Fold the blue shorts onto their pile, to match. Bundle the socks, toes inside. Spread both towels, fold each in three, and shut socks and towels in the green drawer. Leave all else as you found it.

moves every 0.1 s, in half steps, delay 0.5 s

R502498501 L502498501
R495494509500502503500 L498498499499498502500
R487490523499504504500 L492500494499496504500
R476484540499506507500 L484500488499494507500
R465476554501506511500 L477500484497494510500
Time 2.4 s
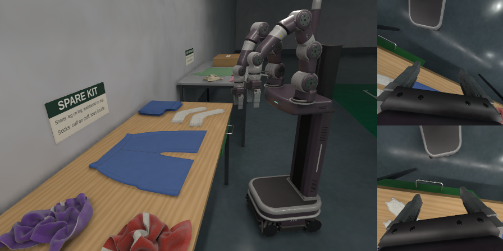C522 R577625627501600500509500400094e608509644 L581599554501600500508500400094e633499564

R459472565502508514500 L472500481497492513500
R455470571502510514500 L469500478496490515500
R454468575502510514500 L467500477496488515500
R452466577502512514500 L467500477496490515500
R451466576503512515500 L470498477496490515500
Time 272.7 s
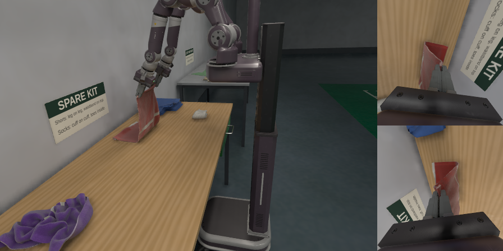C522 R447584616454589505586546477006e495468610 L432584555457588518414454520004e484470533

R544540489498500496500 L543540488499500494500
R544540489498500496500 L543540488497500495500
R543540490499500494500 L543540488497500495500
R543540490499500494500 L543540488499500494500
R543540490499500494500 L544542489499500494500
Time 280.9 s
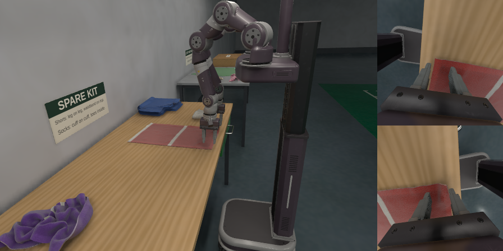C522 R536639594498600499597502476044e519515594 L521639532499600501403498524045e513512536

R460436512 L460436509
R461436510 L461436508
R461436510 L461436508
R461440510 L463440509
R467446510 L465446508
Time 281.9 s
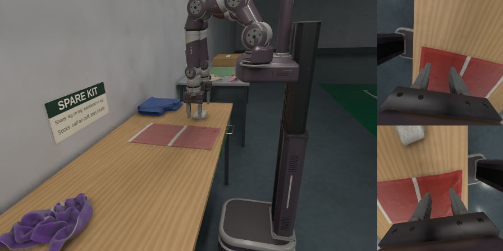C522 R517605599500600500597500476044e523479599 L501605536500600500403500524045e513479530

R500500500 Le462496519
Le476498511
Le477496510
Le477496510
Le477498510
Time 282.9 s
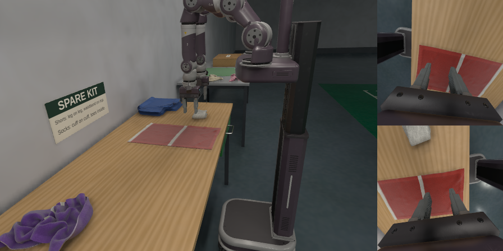C522 R514601600500600500597500476044e522475600 L498601537500600500403500524045e509475532

Le477496510
Le477496510
Le477496510
Le477496510
Le477496510
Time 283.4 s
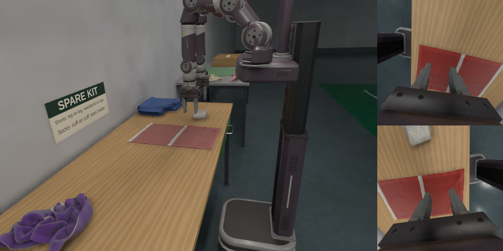C522 R514601600500600500597500476044e522475600 L498601537500600500403500524045e509475532

Le477496510
Le477496510
Le477496510
Le477496510
Le477496510
L501498498
Le477496510
Le477498510
Le476498511
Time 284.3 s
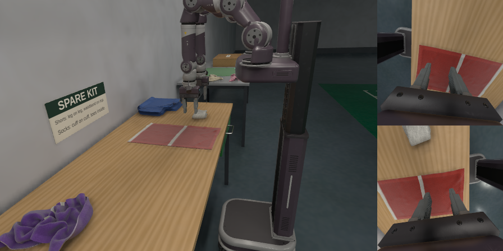C522 R514601600500600500597500476044e522475600 L498601537500600500403500524045e509475532

Le476498511
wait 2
B500501500
B501506500
B502512500
B503518500
B504524500
B506531500
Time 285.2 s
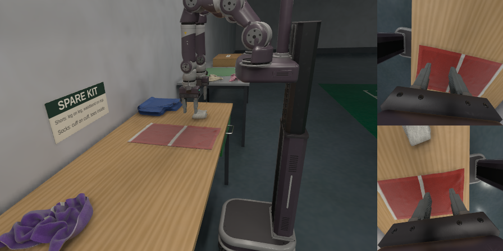C522 R514601600500600500597500476044e522475600 L498601537500600500403500524045e509475531

B507536500
B508541500
B508546501
B509551501
B510556500
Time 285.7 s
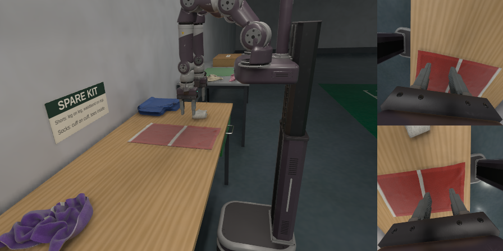C522 R510601590500600500597500476044e517475589 L494601527500600500403500524045e504475521

B511560500
L501500496 B511563500
B512565501
B512568501
B513570500
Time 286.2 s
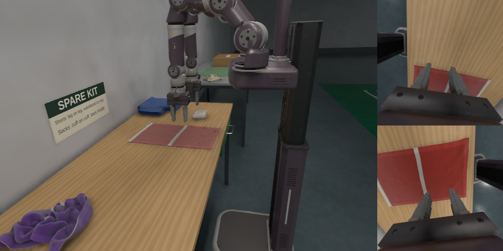C522 R499601566500600500597500476044e507475566 L483601503500600500403500524045e493475497

B513572500
B513572500
B513572501
B513572501
B513572500
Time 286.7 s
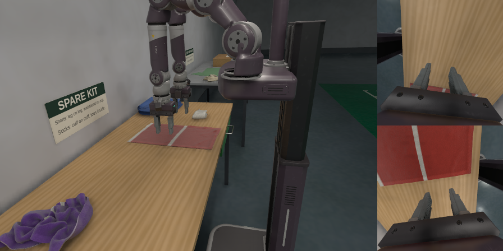C522 R484601533500600500597500476044e491475532 L468601470500600500403500524045e478475464

B513570500
B512568500
B512566501
B511563501
B511559500
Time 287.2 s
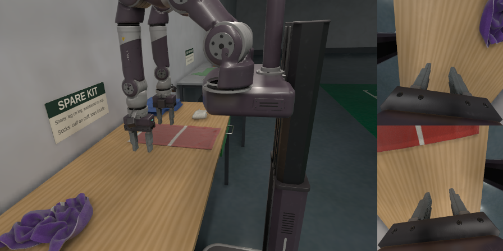C522 R467601496500600500597500476044e475475496 L451601433500600500403500524045e462475428

B510555500
B509551500
B508547500
B508542500
B507536501
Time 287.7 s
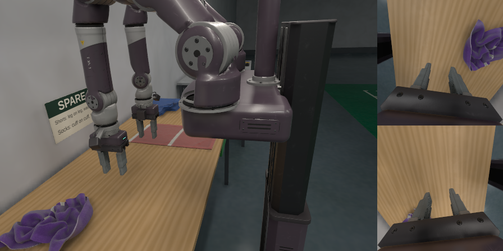C522 R452601463500600500597500476044e460475463 L437601400500600500403500524045e448475395

B505530501
B504524500
B503518500
B502512500
B501506500
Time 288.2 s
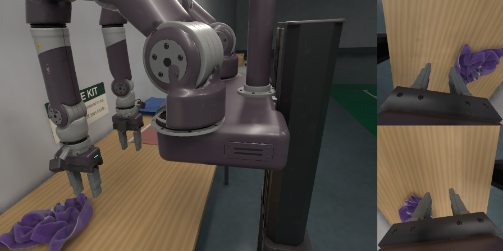C522 R442601441500600500597500477044e450475441 L427601377500600500403500523045e438475372

hold
hold
hold
hold
hold
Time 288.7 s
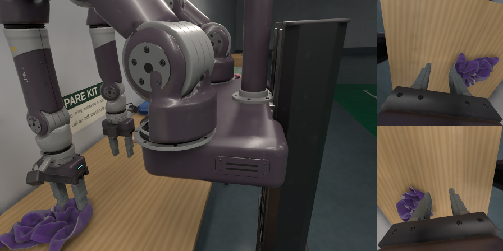C522 R439601432500600500597500477044e447475433 L423601369500600500403500523045e434475364

R489494501 L491494498
R476488504 L480488500
R464482510 L469482501
R453478511 L463478502
R445476512 L456476501
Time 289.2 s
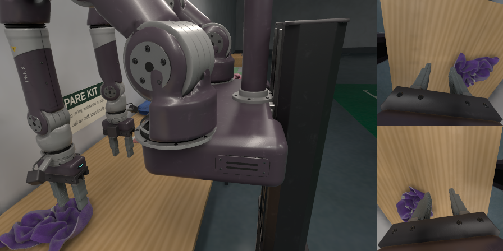C522 R439601433500600500597500477044e447475433 L423601370500600500403500523045e434475364

R440474514 L452474500
R440472514 L452474500
R439472513 L450474502499502502500
R443476514502502501500 L455474503
R449478513 L459476501
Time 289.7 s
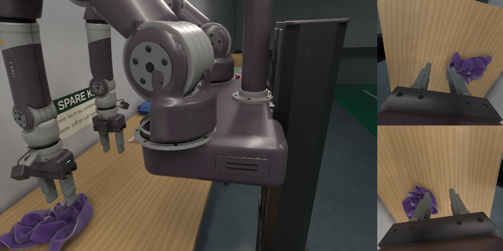C522 R428597435500600500597500477044e447473434 L414597370500600500403500523045e433473362

R460480509 L467482500
R469486507 L477486500
R485492503 L489492501
L497496500
hold
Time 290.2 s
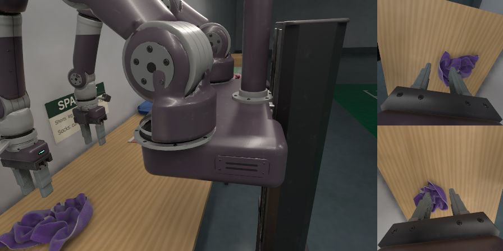C522 R412590439500600500597500476044e446473436 L401590370500600500403500524045e432471359

hold
R503498500
hold
R503502500 L503502500
R503514500e499518502 L503514500e497516500
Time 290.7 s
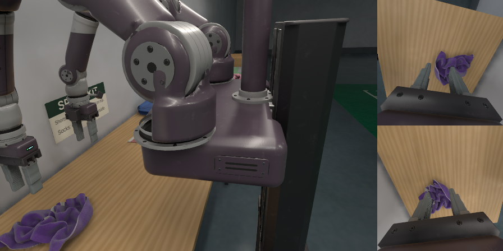C522 R407589440500600500597500476044e446474436 L398589370500600500403500524045e431471359

R503530500e499534502 L503528500e498532499
R500542500e499546502 L503542500e497546500
R500550500e496554502 L500552500e494552501
R503550500e497552500 L503550500e494552501
R503544500e499546502 L500542500e498546499
R501538498e499544502 L503540500e500544500
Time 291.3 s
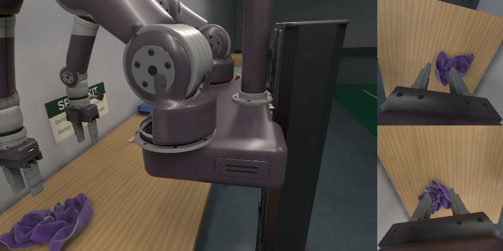C522 R408592440500600500597500476044e446477436 L398592370500600500403500524045e431474359

R503540500e499546502 L503542500e498546499
R503540500e499546502 L503540500e498544499
R502536501e502542501 L500536500e501540498
R500524500e504534501 L500524500e504532498
R501510498 L503510500
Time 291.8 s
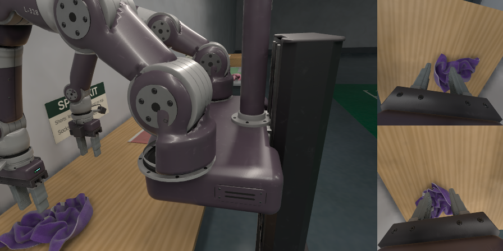C522 R407605440500600500597500476044e445490436 L398605370500600500403500524045e430487359

hold
hold
hold
hold
R500504500500494500500 L502504501502504501500
